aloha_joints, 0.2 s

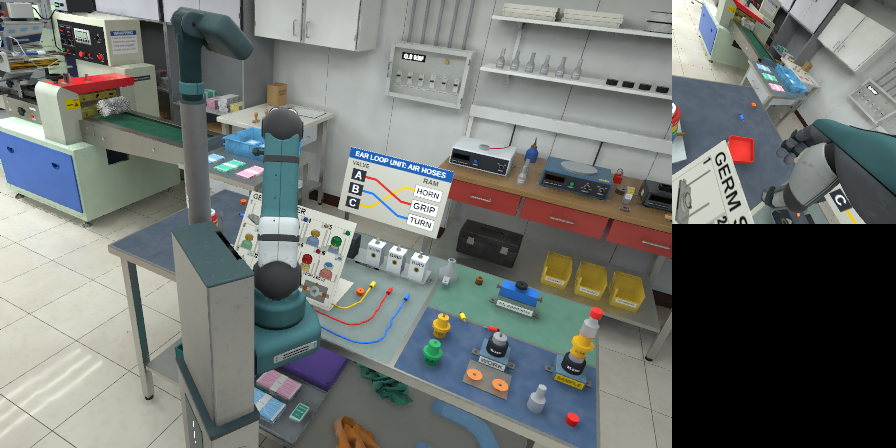R joints -62 22 94 26 4, 335 551 1156, -3 3 -100, 52 85 1, 44, tips 15 18 124, 24 76 125, 7 77 125. Torso joints 701. Base. Camera -339 -770 1786, 52 72 -47, 84 -54 9
[-1.080, 0.389, 1.637, 0.457, 0.074, 0.46, 0.015, 0.018, 0.124, 0.024, 0.076, 0.125, 0.007, 0.077, 0.125, 0.701, 0.000, 0.000, 0.000]

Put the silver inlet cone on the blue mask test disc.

[-0.986, 0.375, 1.688, 0.424, 0.080, 0.46, 0.015, 0.018, 0.124, 0.024, 0.076, 0.125, 0.007, 0.077, 0.125, 0.701, 0.000, 0.000, 0.001]
